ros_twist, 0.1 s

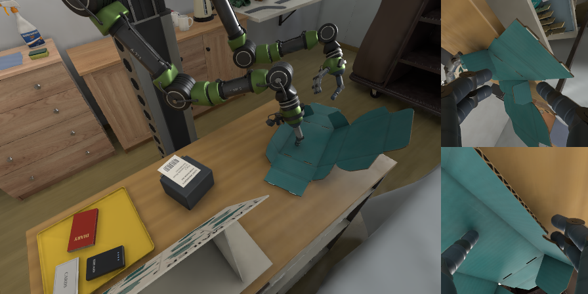R 585 93 852, -11 30 -95, -91 36 22, 91, tips 0 -55 145, 12 54 147, -12 54 146. L 592 343 889, 24 -76 -60, 72 55 -42, 56, tips 0 37 145, 12 -36 147, -12 -36 147. Base. Camera 867 -492 1430, -52 46 -72, 71 70 -8

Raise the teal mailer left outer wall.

right_twist: {linear: {x: 0.000, y: 0.000, z: 0.000}, angular: {x: 0.00, y: 0.00, z: 0.00}}
right_gripper: {position: 0.077}
right_thumb: {thumb_x: 0.000, thumb_y: 0.000, thumb_z: 0.000}
right_index: {index_x: 0.000, index_y: 0.000, index_z: 0.000}
right_middle: {middle_x: 0.000, middle_y: 0.000, middle_z: 0.000}
left_twist: {linear: {x: 0.077, y: 0.132, z: -0.090}, angular: {x: 0.05, y: 0.07, z: 0.18}}
left_gripper: {position: 0.084}
left_thumb: {thumb_x: 0.000, thumb_y: 0.082, thumb_z: -0.009}
left_index: {index_x: 0.000, index_y: -0.081, index_z: 0.000}
left_middle: {middle_x: 0.000, middle_y: -0.080, middle_z: 0.000}
cmd_vel: {linear: {x: 0.000, y: 0.000}, angular: {z: 0.00}}
